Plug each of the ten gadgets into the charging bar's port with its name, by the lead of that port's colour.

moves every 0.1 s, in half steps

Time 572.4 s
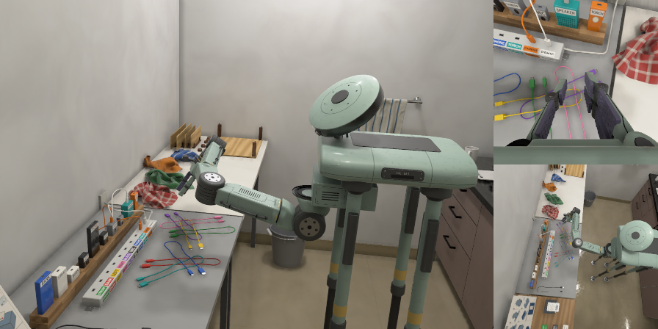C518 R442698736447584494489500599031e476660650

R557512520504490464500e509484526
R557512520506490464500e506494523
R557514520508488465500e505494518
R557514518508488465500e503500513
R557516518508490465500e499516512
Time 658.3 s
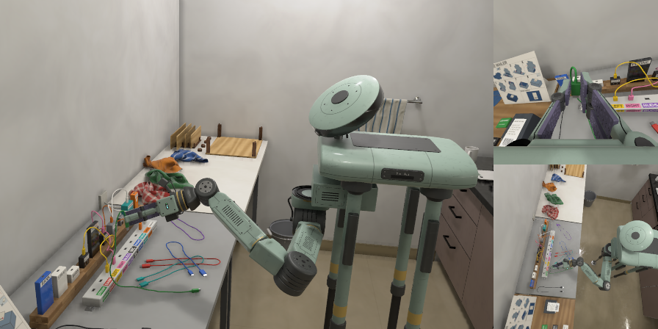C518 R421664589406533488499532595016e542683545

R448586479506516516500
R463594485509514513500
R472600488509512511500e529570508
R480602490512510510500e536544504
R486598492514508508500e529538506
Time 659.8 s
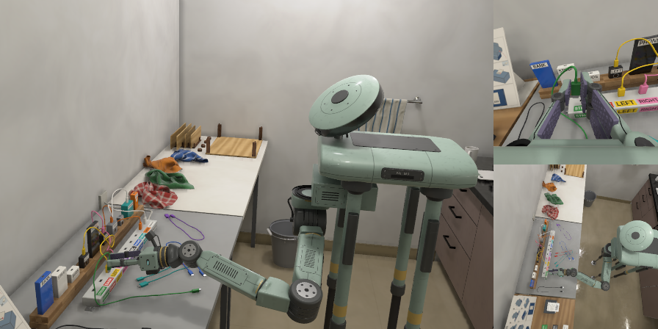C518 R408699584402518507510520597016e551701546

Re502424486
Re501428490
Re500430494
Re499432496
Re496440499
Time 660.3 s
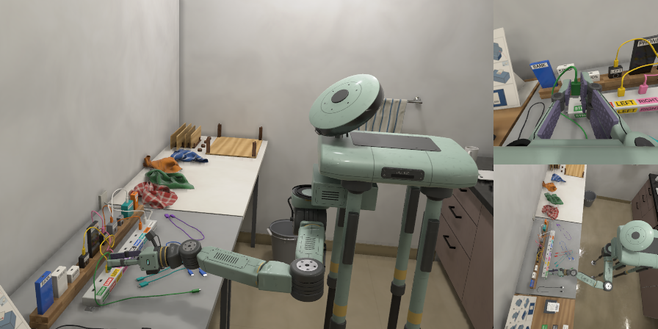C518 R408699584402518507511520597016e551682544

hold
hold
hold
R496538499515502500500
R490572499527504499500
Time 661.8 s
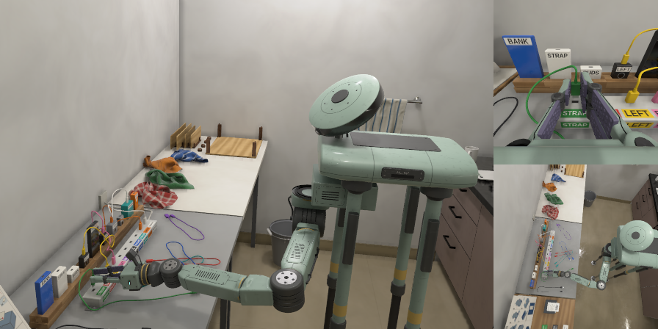C518 R394714585402517512512500599016e539695547

hold
hold
hold
hold
hold
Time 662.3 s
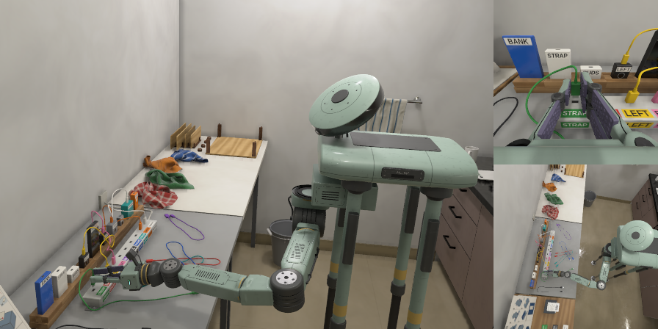C518 R394714585402517512512500599016e539695547

hold
hold
hold
hold
hold
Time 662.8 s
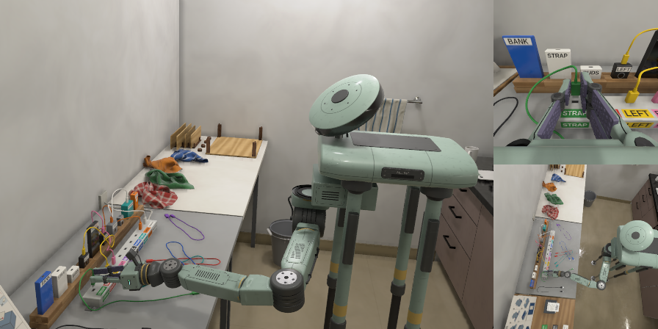C518 R394714585402517512512500599016e539695547

R498506499
R498514499
R498516499
R500512500
R500510500
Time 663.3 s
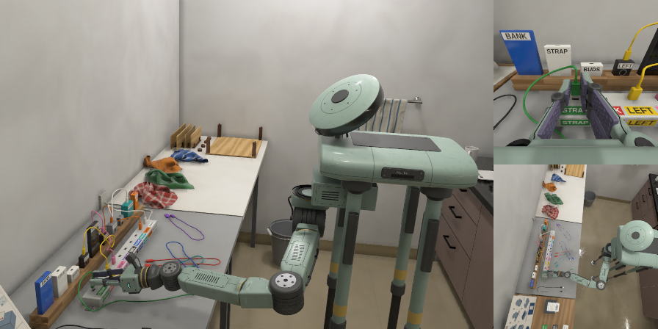C518 R393717585402517512512500599016e538698548

R500512500
R500518500
R500524500
R500528500
R499532502
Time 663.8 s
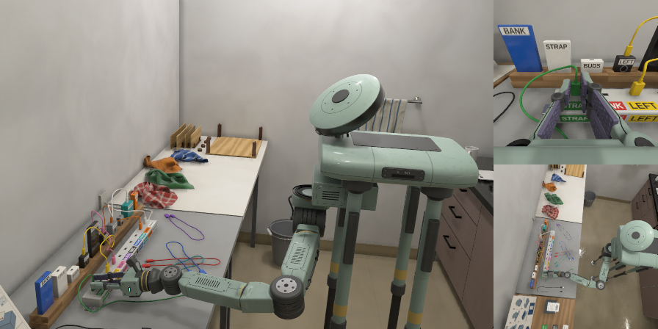C518 R394719585402516512512501599016e539702549

R498528501
R498528501
hold
hold
R498514501
R498500501500500494514
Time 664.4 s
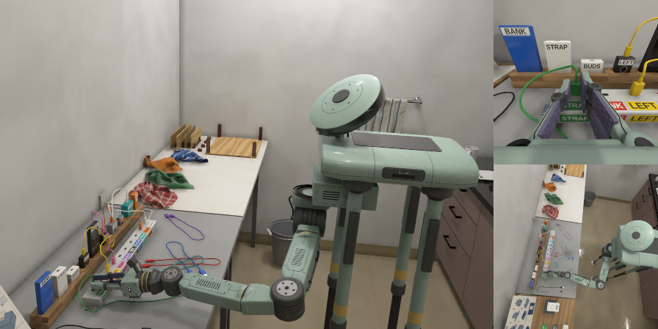C518 R394719585402515512512500599016e539703549

R499498502
R499496502
hold
hold
hold
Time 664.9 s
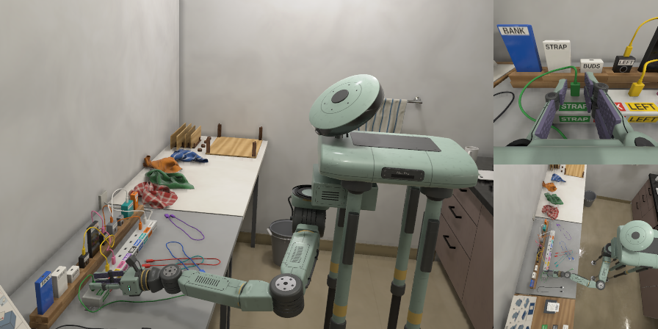C518 R393719585402517512512500599030e539700548

Re504512501
Re505524504
Re507530506
Re506532508
R511498497500500500495e513526504
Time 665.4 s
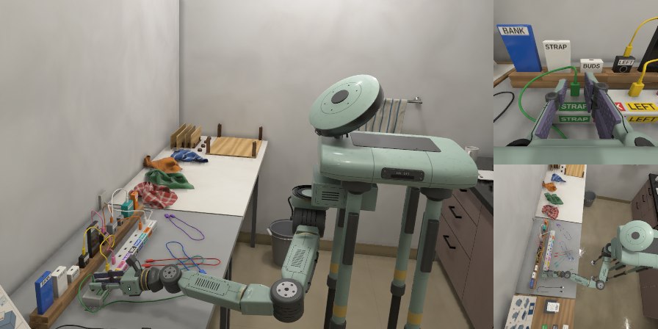C518 R394719585402517512512500599030e539706550

R541492495501500498500e540508492
R566476496500498494500e556468478
R574454502499496483500e548412470
R568444511498492470500e533374470
R555442518497492466500e509348482
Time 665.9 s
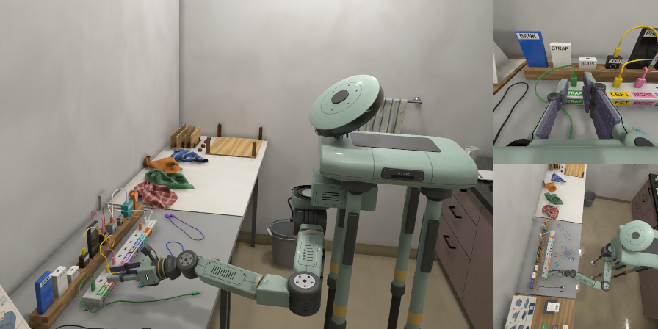C518 R409711585405529509509500600025e551692544

R548444522496492463500e501332496
R544452521496490462500e494334513
R543460525498490462500e490350526
R543472525500490463500e492384529
R545480525500488463500e487428523
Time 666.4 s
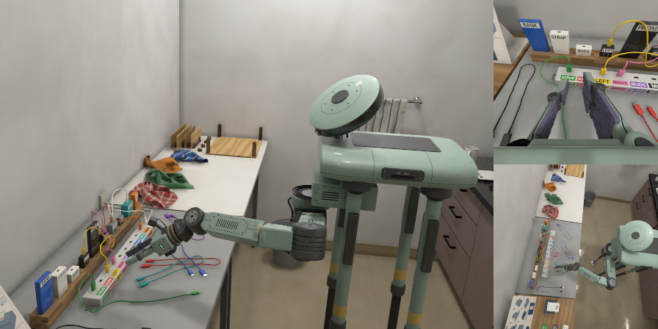C518 R421699591419559500500500600025e550654548

R547488526500488463500e480474511
R549494526502490463500e475494507
R547498526504490464500e469500506
R549502526504488464500e465502507
R549508526504488464500e464494511
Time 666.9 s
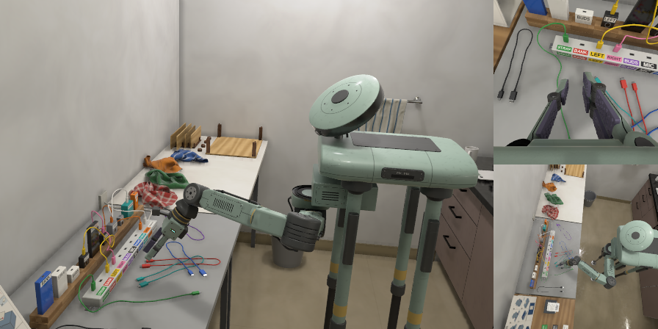C518 R433697597440580495491500600025e544651550

R549512526504488464500e460504509
R549512524504488464500e460508509
R547514524506488462500e466498511
R547516524506488462500
R547516524506488464500
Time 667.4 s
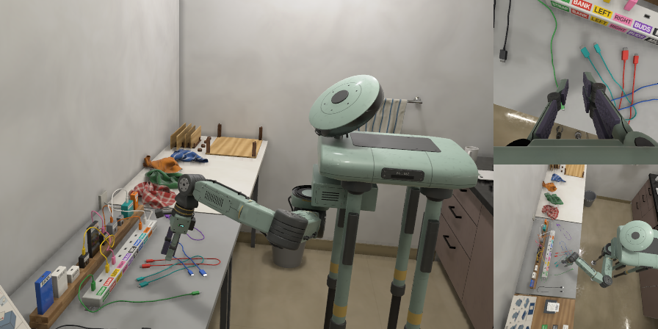C518 R448701605474596495480500598025e535650552

R545516523508488465500
R545518523510488465500
R542520520510488465500e477502508
R539520517509490467500e479504507
R531518515508490473500e484506504
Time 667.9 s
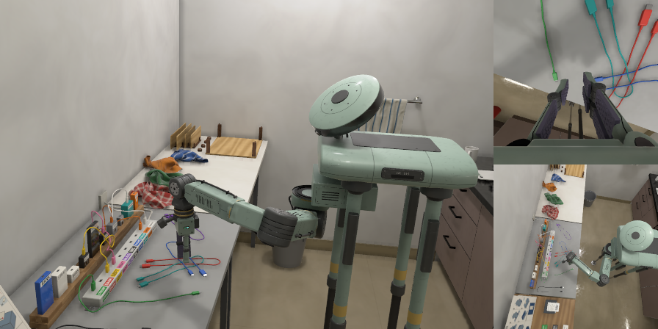C518 R460706610505600502469500595025e528651555

R522514510505492483500
hold
R502500501501500496500
R500500500
hold
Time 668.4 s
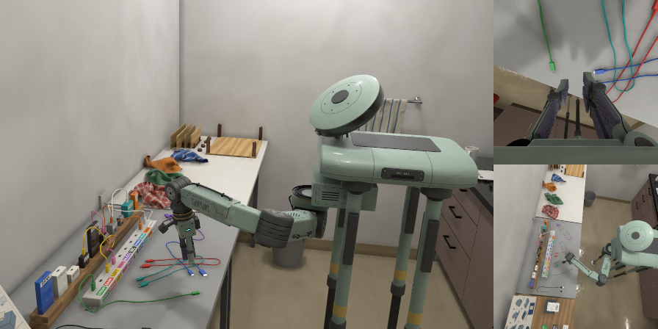C518 R463708612514599505466500594025e527652555

R501500488
R510500457499496502500
R515500433501494502500e552506477
R516500430502494501500e551502481
R512500443500494500500
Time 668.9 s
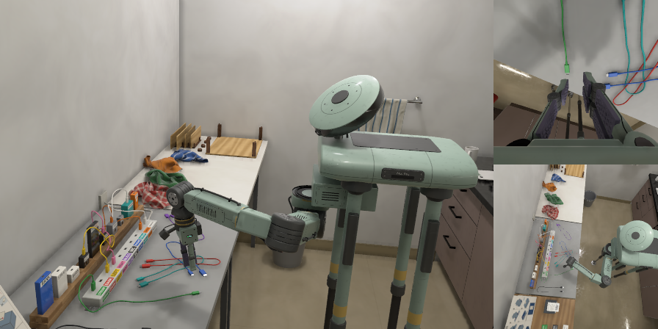C518 R465708600513599506463499593025e535653551

R506500471
R502500492
hold
hold
R498530499
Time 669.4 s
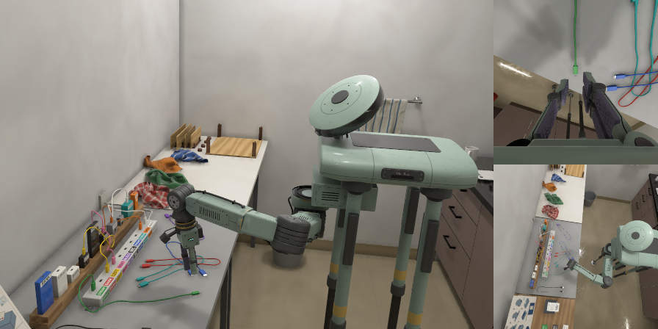C518 R466708596513599506462500592025e538653550

R496560499e493526494
R496580499501498498500e494532492
R498578499e494536492
R500566500e498530493
R501546502e499522496
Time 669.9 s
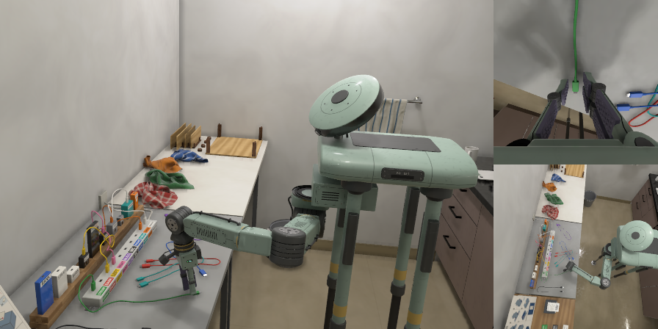C518 R466726596514599506461500592025e536662549

R502524501
hold
R500502500
R500502500500500500475
hold
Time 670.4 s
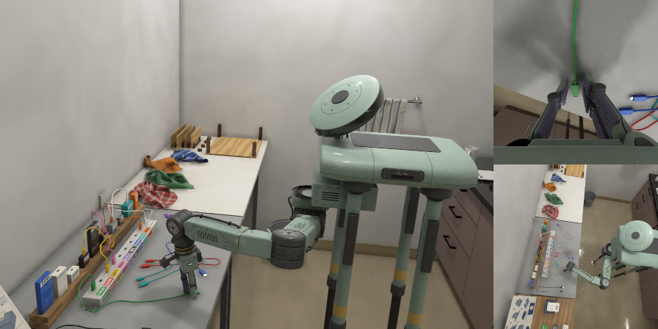C518 R466729596513599506461500592024e536663548

hold
hold
hold
hold
hold
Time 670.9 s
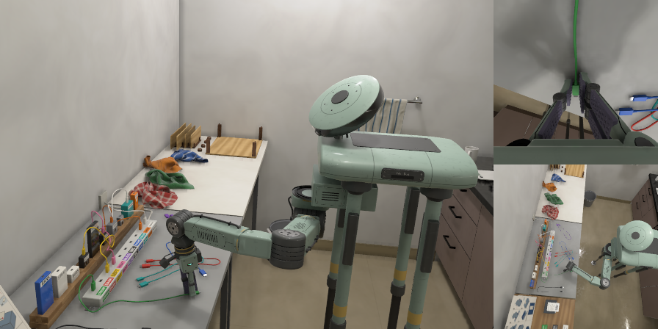C518 R466729596513599506461500592012e536663548

hold
hold
hold
R500466500497500503500
R496430501494502507500e509458507
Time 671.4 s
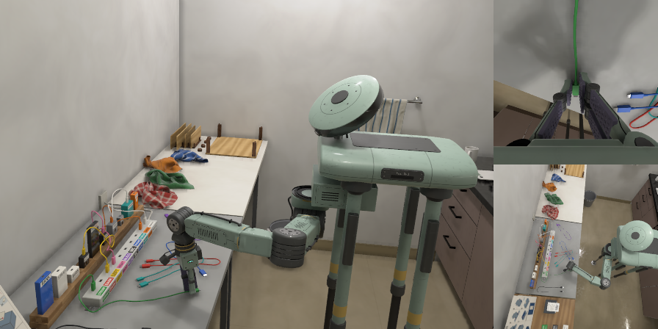C518 R466727596513599505461500592011e537662548

R486404498488506511500e502440515
R472400496481508515500e494436521
R457406496476512518500e487438525
R450412494473514522500e482446526
R448420494473516523500e479476517
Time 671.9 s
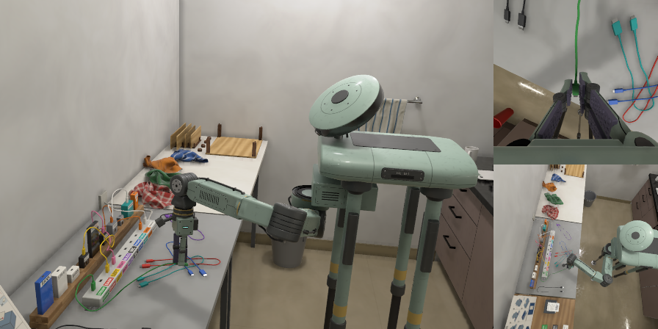C518 R457701595497599487468511594011e535646554

R450424492475516524500e479484515
R450428492475516524500e489472518
R450426494475518524500e487480515
R450428494476518525500e483498508
R448428492476520525500
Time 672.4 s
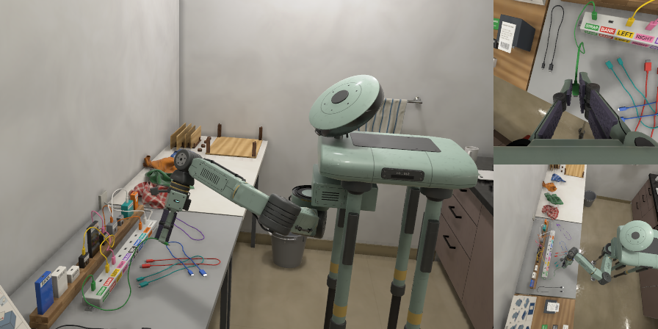C518 R442679593469589466480529594011e530642558

R451432490476520525500
R449434490478522527500e498500501
R443444490482522528500e492524492
R435456488486522527500
R426468489487524530500
